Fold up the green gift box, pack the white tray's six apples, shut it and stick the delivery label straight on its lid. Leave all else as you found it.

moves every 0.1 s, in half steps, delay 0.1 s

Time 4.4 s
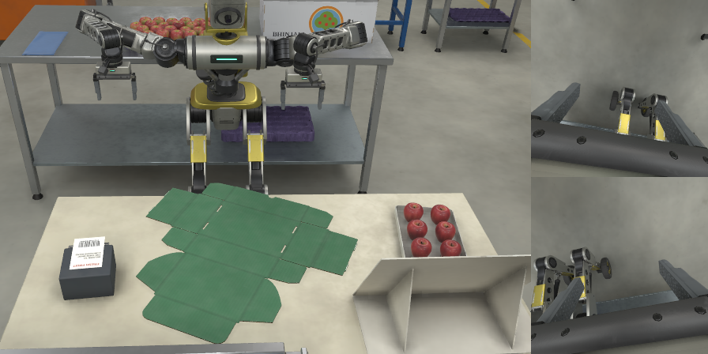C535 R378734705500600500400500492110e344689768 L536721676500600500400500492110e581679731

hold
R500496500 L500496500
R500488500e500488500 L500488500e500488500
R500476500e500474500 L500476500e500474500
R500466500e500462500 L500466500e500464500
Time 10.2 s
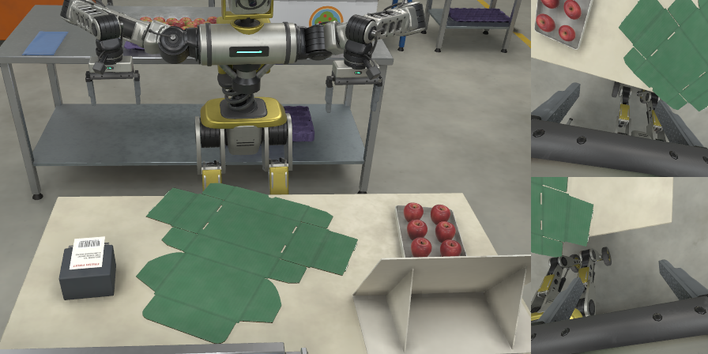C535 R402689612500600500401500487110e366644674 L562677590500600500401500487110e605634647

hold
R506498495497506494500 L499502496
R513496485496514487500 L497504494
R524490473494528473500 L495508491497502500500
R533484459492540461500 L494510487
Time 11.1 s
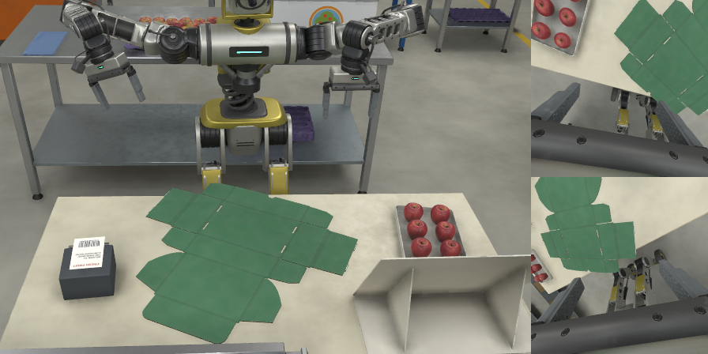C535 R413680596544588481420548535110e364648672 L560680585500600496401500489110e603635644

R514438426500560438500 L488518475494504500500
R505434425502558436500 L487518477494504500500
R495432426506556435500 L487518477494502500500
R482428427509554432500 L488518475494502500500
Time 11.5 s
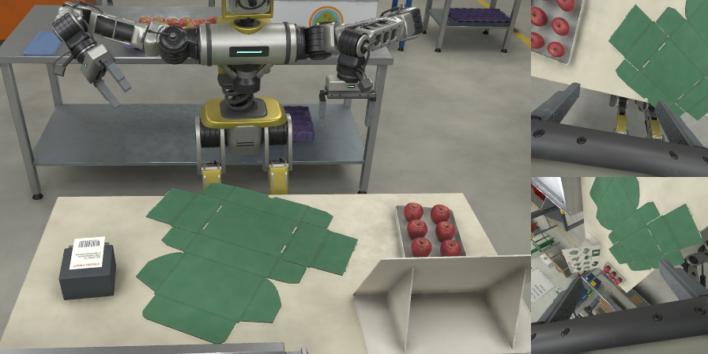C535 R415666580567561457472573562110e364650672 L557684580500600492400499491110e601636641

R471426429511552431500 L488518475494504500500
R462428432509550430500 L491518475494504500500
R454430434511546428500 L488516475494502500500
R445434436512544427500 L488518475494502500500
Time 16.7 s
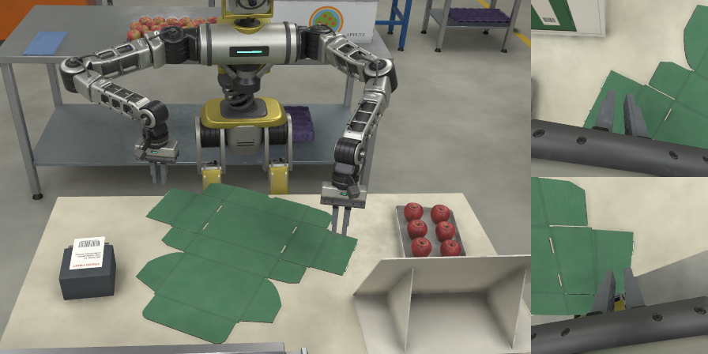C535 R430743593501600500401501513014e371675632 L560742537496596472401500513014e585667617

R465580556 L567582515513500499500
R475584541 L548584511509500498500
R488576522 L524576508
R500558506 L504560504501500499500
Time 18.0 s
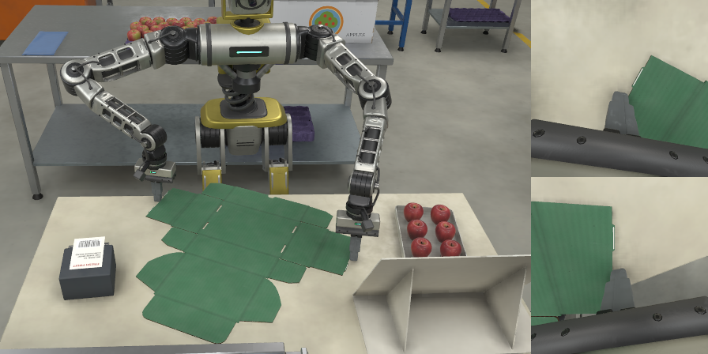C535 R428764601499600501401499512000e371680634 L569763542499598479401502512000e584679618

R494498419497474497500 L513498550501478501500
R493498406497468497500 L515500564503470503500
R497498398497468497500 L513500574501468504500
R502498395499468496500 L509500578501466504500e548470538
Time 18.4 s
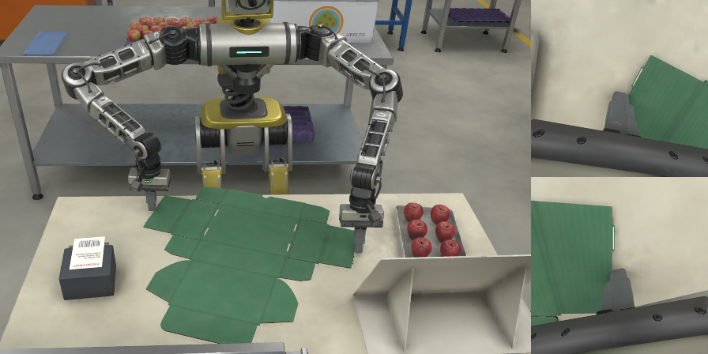C535 R424764583498600501400498491000e375682627 L575763555504598479400502490000e595673625

R508498396496466496500 L503500578501466504500e541476536
R513498404496466496500 L498498575501468504500e540494542
R517498414499472496500 L494498562500474503500e532504536
R519498432499478496500 L492498545500480503500e521500527
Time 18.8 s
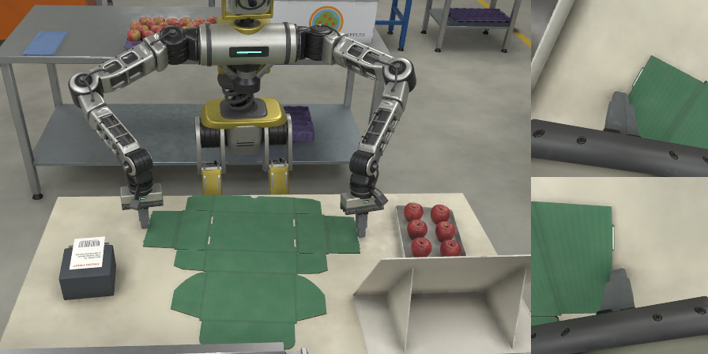C535 R424764563499600501405499469000e384684617 L577763571508598480405501468000e604670633

R516498458497486497500 L490498522501488504500e511498512
R512498484e511498488
Re501498499 L490498501500500503500
hold
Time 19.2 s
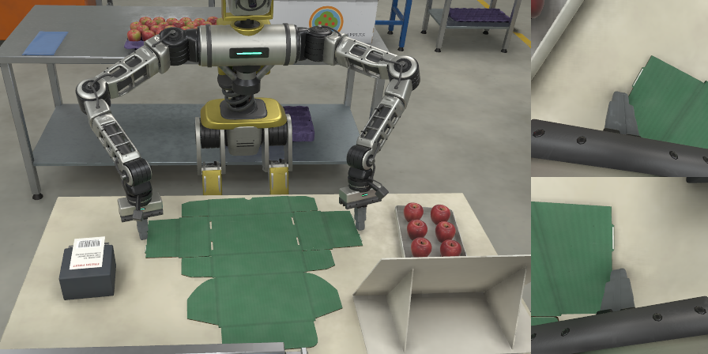C535 R424764558498600500407499464000e387684614 L577763574509598481407501462000e605669634

hold
R503490500 L499490499
R499478499502498496510 L504478499
R501458499500498497506 L501456501500504503500
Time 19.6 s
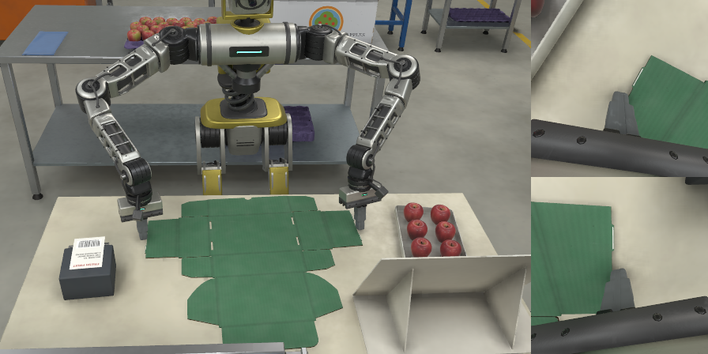C535 R424763558499600500407499463000e386684614 L577762574508598481407501463000e606669635

R514446498499498499514 L494444505500508500510
R548458497494498497500 L475458509501518499508
R577482495493498495513 L462484515503528497500
R596500496493496495500e538504468 L454498518503534497505
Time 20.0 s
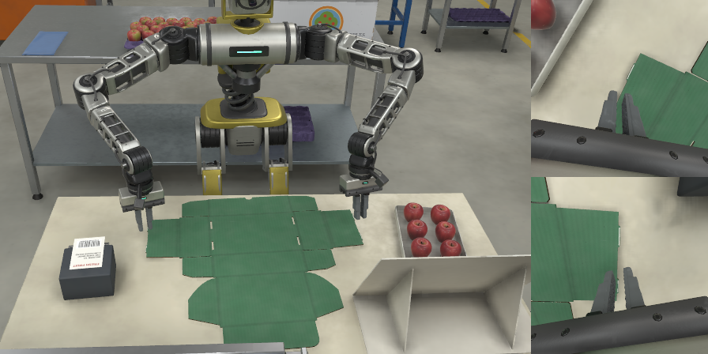C535 R434754557502600497408500462027e388682612 L573753576506598481403502475006e607665637

R604504495492496497513 L452500519503536494510
R605502494492496497500 L449500522503536494500
R605504497490496495514 L448500520504536496505
R604504495490496495500 L450500519503536497500
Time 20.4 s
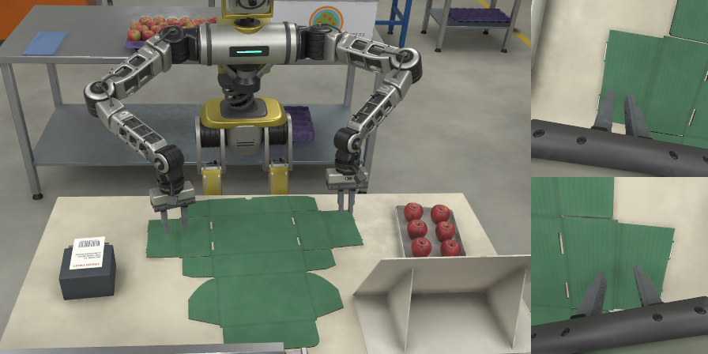C535 R453755556504600492409500459052e399684605 L563753580505598481400505499021e605664634

R604504495490496495513 L449502522503536497505
R605504494492496497500e568506471 L449502522504536496500
R604504495492496497509 L449502522504536496505
R589508495493496495500 L451500520502536496500e474492475
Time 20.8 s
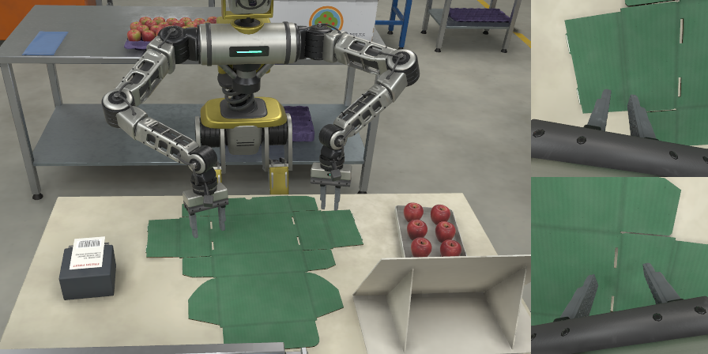C535 R476756555507599485410500456076e414687598 L552753584503599483404508526031e601664630

R571516498493496495500 L451500520502536496505
R540528499 L448500520504536496500
R516536499 L448500520504536496505
R501536499 L449500522504536496500
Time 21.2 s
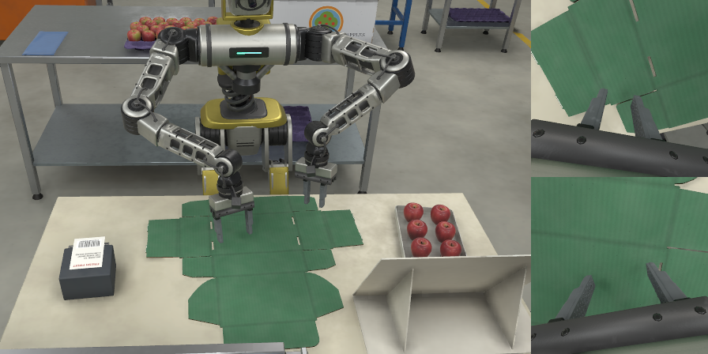C535 R489760554509598482411500454076e422691597 L541754589502599485415510552041e595663625

R497530500 L449500522503536497505
R499520501 L449502522503536497500
L450502519504536496505
L450502519504536496500
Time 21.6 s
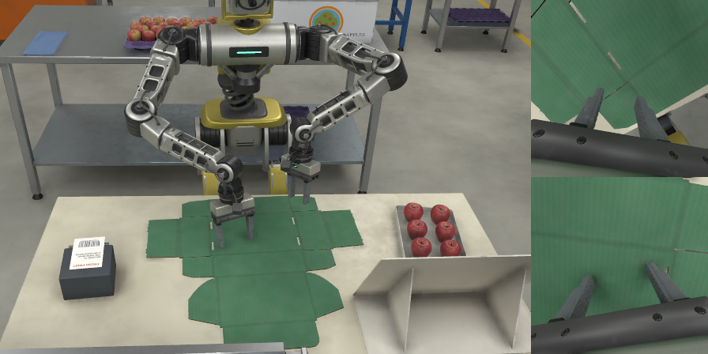C535 R489763554510598481411500455076e422692598 L529753594501599487435511575051e588663619

L450502519503536497505e462494475
L451502517504536496500
L451500517503536494505
L450502519504536496500
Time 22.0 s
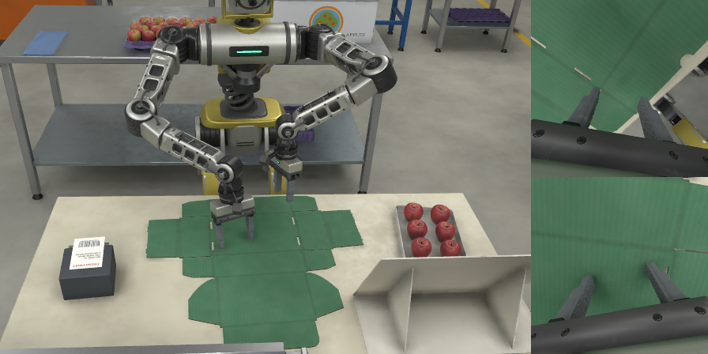C535 R489763554510598481411500455076e423692598 L519754598501599489455510589061e579663614

L451502520503536497504
L454502518503534497500
L458506513503530497500
L473520506503520497500
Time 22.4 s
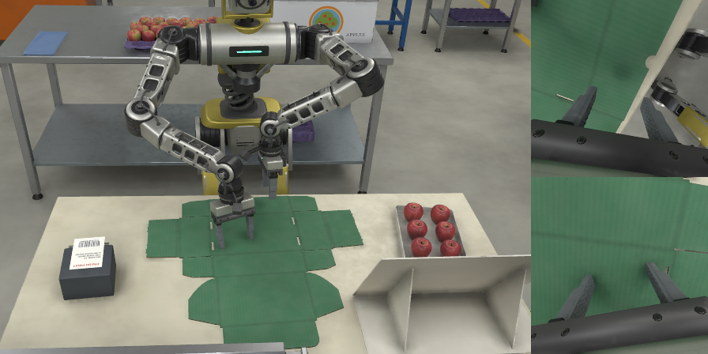C535 R489763554510598481411500455076e423692598 L509754603501600491480509598065e570664610

L487530498501510499500
L496522496500504500500
hold
hold
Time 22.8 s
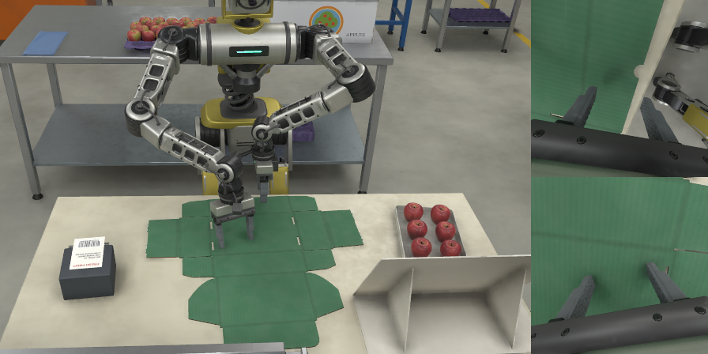C535 R489763554510598481411500455076e422692598 L506758603501600491488509599065e567667609

hold
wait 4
R496526504 L502512496
R493530507 L505522493e496506498
R494532508 L505526493
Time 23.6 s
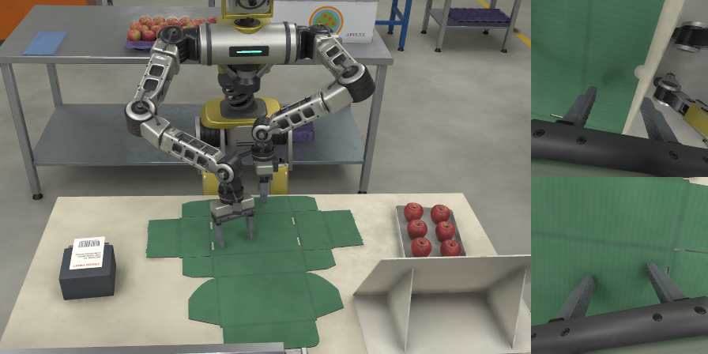C535 R489763554510598480411500455076e422692598 L506760603501600491488509599065e567667609

L502522490
R492532510 L504516483
R492532512 L504506475
R492532515 L503504473
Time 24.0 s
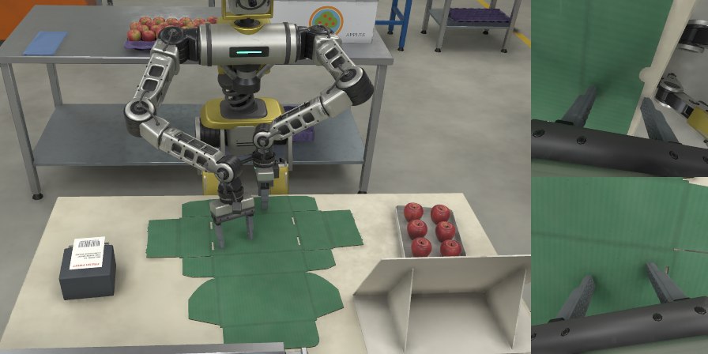C535 R489763554511597479411500455076e422692598 L507763601501600492488508599066e567669609

R492532518 L502500482
L501488480
L503472476
L503458470
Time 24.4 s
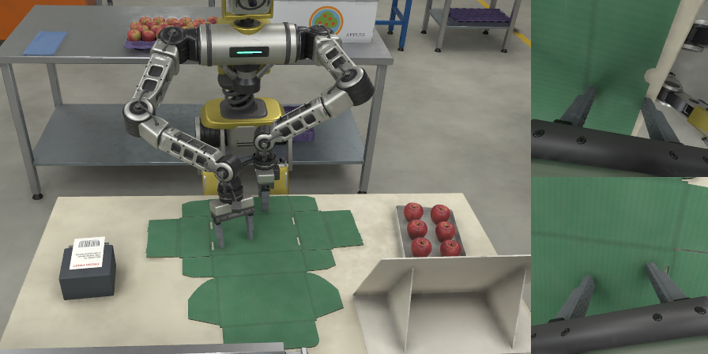C535 R489763554511597478411500455076e421692598 L507762600501600494488506599068e567668609

R492534518 L502452463
L501456462496498501508
L501468475
R494532511 L500486506494500500500
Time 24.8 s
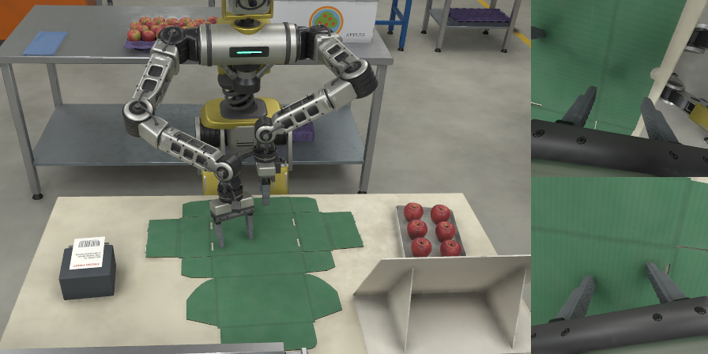C535 R489763554511597479411500455075e421692598 L508753594501600492487508599066e569663610

R494532505 L497502530489500499500e490488498
R496532504 L495524537487500498500
L496540528487500498500
L498546518487500498500
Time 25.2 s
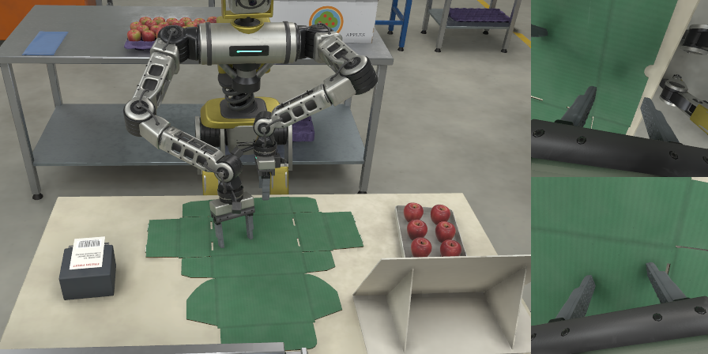C535 R489763554510597480411500455075e422692598 L507755600502599484488516598066e567663609

L498542507490500498500
L499528501
hold
hold
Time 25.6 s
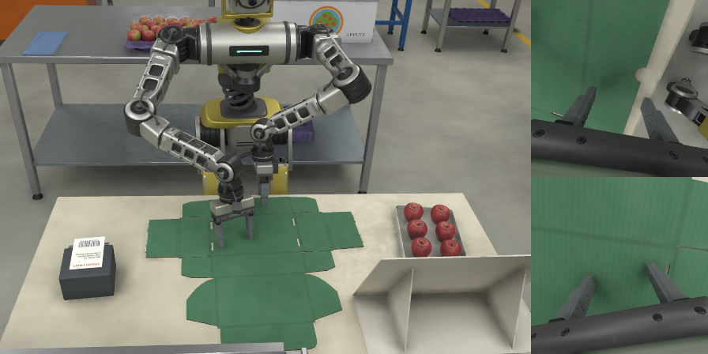C535 R489763554510598480411500455075e422692598 L507761602503598478488522597066e565667609

L505502482500502500500
L506498468
L506480465500502500500
L504458469
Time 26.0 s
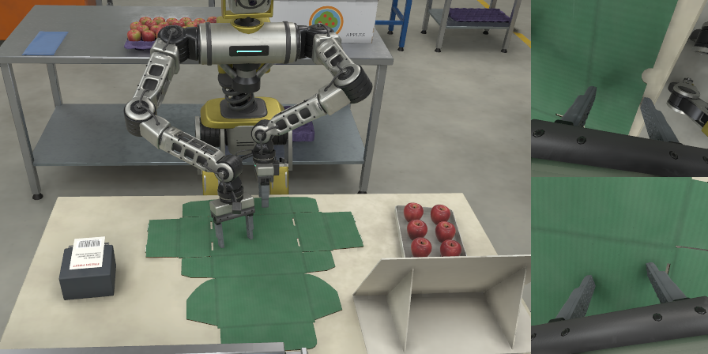C535 R489763554510598480411500455075e422692598 L507761599503598478489522597066e566666609

L507444464
L514442450e519454509
L529454436e525460513
L542470430499500501500
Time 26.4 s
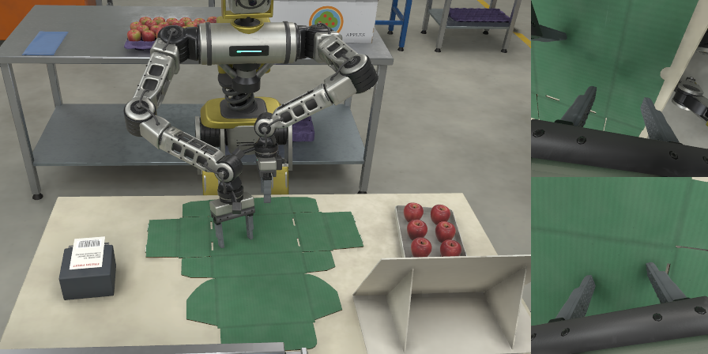C535 R489763554510598480411500455075e422692598 L510749590502597478490522597066e570657611

L551488425494500500500
L551506419487500498500
L537532421485500498500
L521554427485500498500
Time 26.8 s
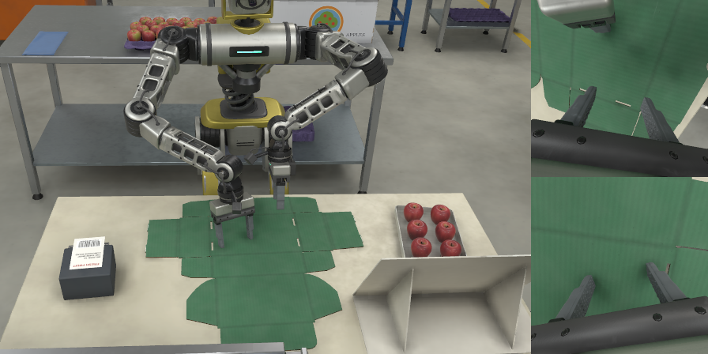C535 R489763554510598480411500455075e422692598 L520747573503596472489529595066e575659613

L508560449e478540488
L501554472e482528492
L499532487497500500500
L500510497
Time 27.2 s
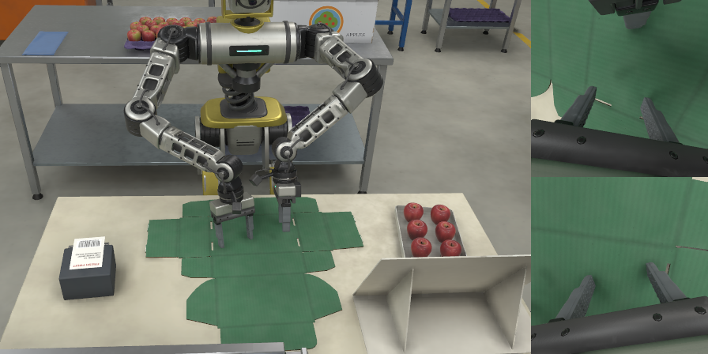C535 R489763554510598480411500455075e422692598 L522759564504594466490534593066e571666611

L500480506500500500500
L498458515503500500500
L495446539508500500500
L493446561513500502500
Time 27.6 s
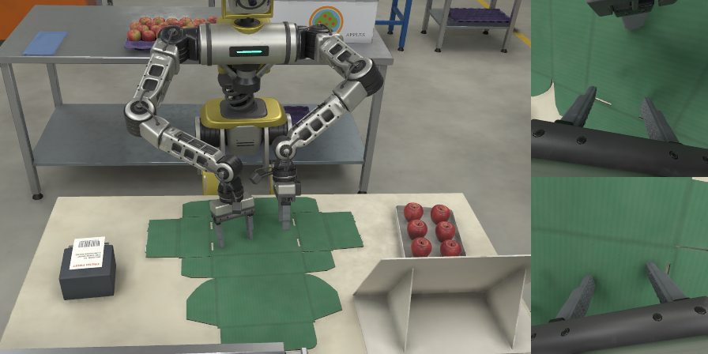C535 R489763554510598480411500455075e422692598 L522752567504594467490533594066e574660612

L493464563513500502500
L493486552513500502500e505480506
L496498528e503488503
L498502507
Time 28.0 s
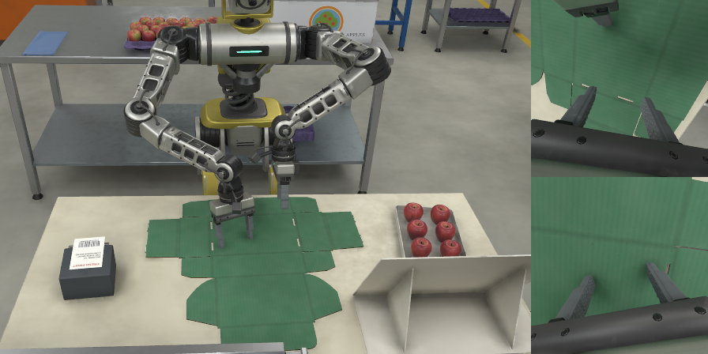C535 R489763554510598480411500455075e422692598 L520745580502597475489525596066e577655614

L500504500
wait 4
L499504496
hold
hold
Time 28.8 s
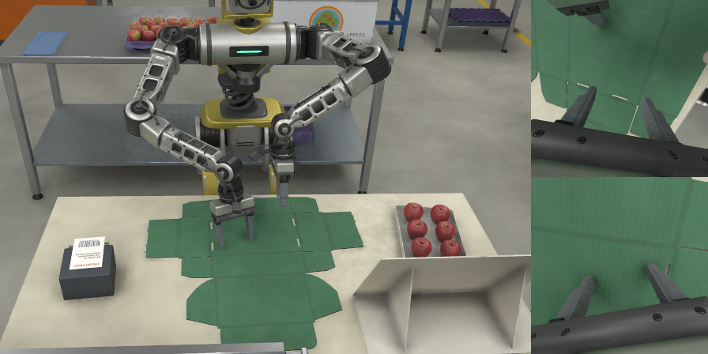C535 R489763554510598480411500455075e422692598 L520746580502597475489525596066e577655614

hold
L519514507499500499500
L543528515497500500500
L566540519497500500500e557528527
L577546517497500500500e569546537
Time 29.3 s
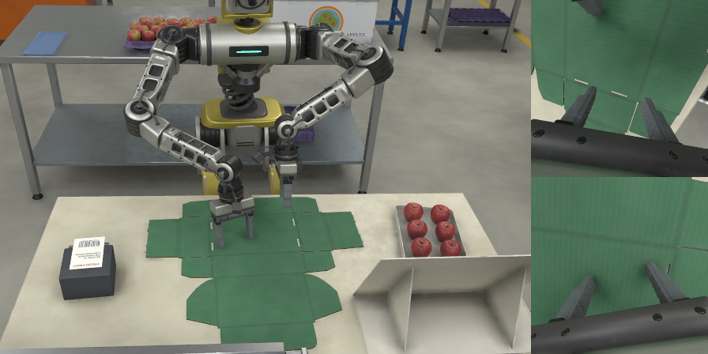C535 R489763554510598480411500455075e422692598 L526749583503596474490527596066e584658617

L580548511e574550546
L575542502501496501500e562540544
L556528482503486503500
L535514461505478506500
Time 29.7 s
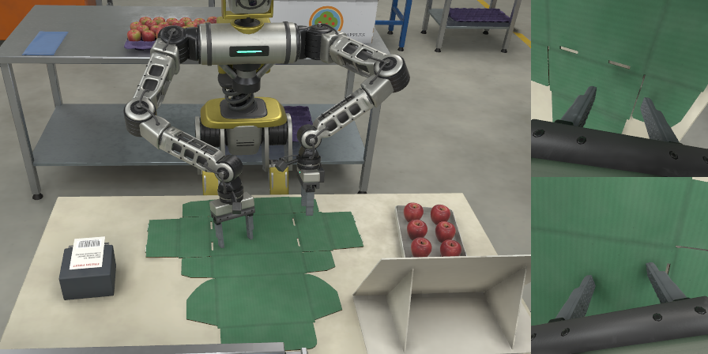C535 R489763554510598480411500455075e422692598 L543758585503596473487527595066e596667625

L519508456510472508500
L509506462511466509489
L497506470511464509500
L487508474512466508478
